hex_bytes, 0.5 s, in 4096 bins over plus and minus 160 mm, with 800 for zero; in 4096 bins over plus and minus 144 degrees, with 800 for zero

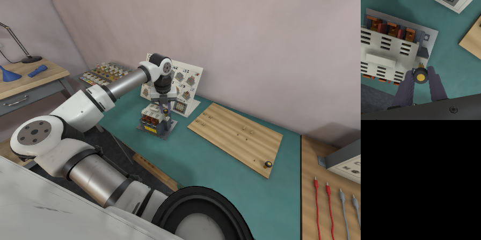R -73 403 441, -1 100 1, 100 1 8, 24. Base. Head 20 47. Camera 552, 0 73 68, 100 0 0

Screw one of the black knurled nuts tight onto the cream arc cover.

8007FB83A7F97F8800E2E800800800800800
